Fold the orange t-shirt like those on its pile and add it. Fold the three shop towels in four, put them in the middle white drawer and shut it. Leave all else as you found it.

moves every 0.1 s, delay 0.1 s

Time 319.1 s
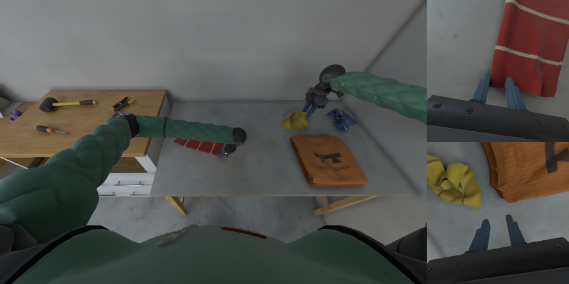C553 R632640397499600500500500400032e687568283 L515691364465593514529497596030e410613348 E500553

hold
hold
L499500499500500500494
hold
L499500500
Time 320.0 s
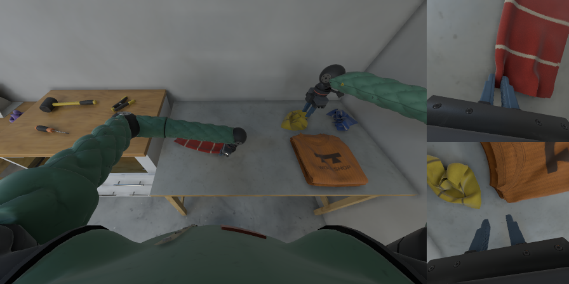C553 R632640397499600500500500400032e687568283 L515691364465593514529497596013e411613348 E500553

hold
L499500499500500500494
hold
L499500500500500500494
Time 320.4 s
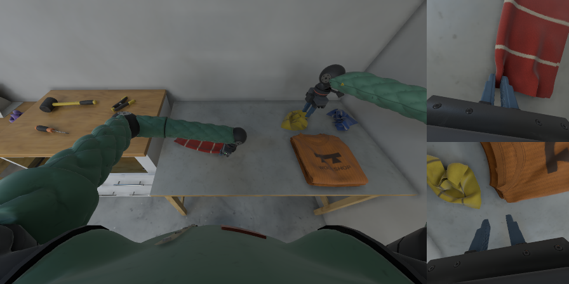C553 R632640397499600500500500400032e687568283 L515691365465593514529497596011e411613348 E500553

L499500500500500499494
L500500500500500499495
hold
L499498499
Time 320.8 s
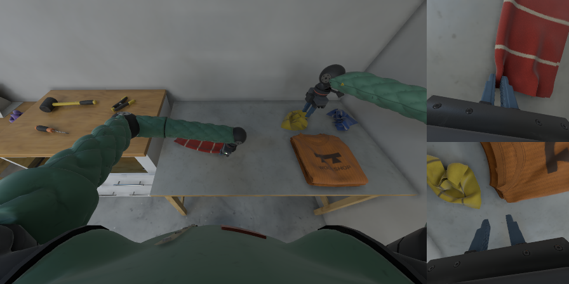C553 R632640397499600500500500400032e688568283 L515691365466593514529497596011e411613348 E500553

L500492499
L501486500
L502481500
L502481500
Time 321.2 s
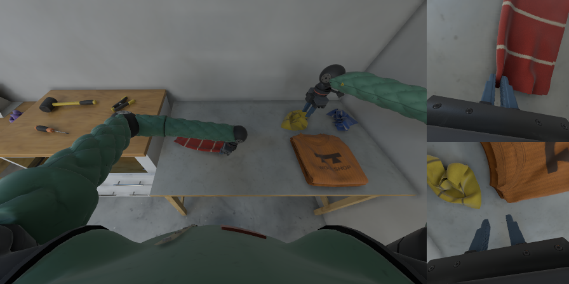C553 R632640396499600500500500400032e687568283 L515687365466593514529497596011e410612348 E500553

L502481499e506491505
L501482499
L500489500
L499496500
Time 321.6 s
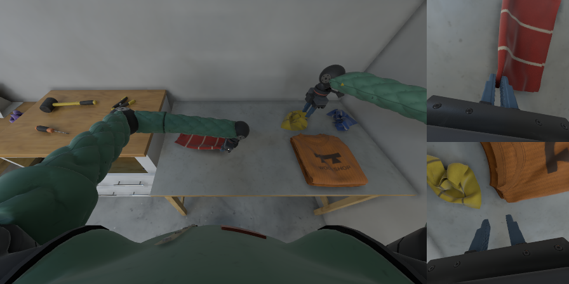C553 R632641396499600500500500400032e687568283 L516680365466593514529496596011e411609350 E500553

hold
hold
R485503494501502506503 L502491500499501498500
R472509490501504513506 L505483500498502496500
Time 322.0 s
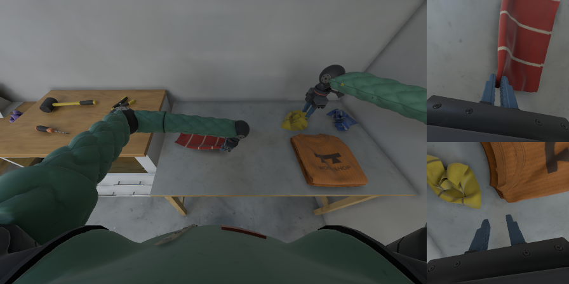C553 R632641396498600500500500400032e687568283 L517680365466593513529497596011e411608350 E500553

R467511488501504515500 L506480501497503496500
R467510489501504516503 L506481501497503496500
R466511488501504516500 L506481501497503495500e500494503
R468511489502504516500e500508498 L505481502498502495500e500491504
